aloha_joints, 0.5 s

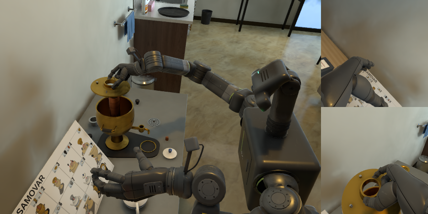R joints 101 48 -68 94 47 -82 113, 668 -270 361, 59 39 -71, 55 -83 0, 34, tips 21 13 125, 21 79 126, 6 45 63, -10 43 56, -22 42 51. L joints 67 46 -8 135 41 -97 117, 492 243 465, 73 -64 -24, -66 -75 -1, 96, tips 15 12 123, 21 -106 124, 4 -106 125, -13 -107 122, -28 -104 102. Torso joints 195. Base. Camera 362 611 921, 8 -80 -60, -99 -14 6
[1.165, 0.795, -0.136, 2.364, 0.713, -1.694, 2.038, 1.00, 0.015, 0.012, 0.123, 0.021, -0.106, 0.124, 0.004, -0.106, 0.125, -0.013, -0.107, 0.122, -0.028, -0.104, 0.102, 1.771, 0.842, -1.194, 1.647, 0.827, -1.431, 1.966, 0.35, 0.021, 0.013, 0.125, 0.021, 0.079, 0.126, 0.006, 0.045, 0.063, -0.010, 0.043, 0.056, -0.022, 0.042, 0.051, 0.195, 0.000, 0.000, 0.000]

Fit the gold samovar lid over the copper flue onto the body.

[1.161, 0.796, -0.135, 2.365, 0.712, -1.691, 2.037, 1.00, 0.015, 0.012, 0.123, 0.021, -0.106, 0.124, 0.004, -0.106, 0.125, -0.013, -0.107, 0.122, -0.028, -0.104, 0.102, 1.740, 0.831, -1.202, 1.715, 0.792, -1.455, 2.036, 0.19, 0.025, 0.051, 0.114, 0.020, 0.041, 0.113, 0.006, 0.044, 0.063, -0.011, 0.043, 0.056, -0.021, 0.041, 0.051, 0.196, 0.000, 0.000, 0.000]
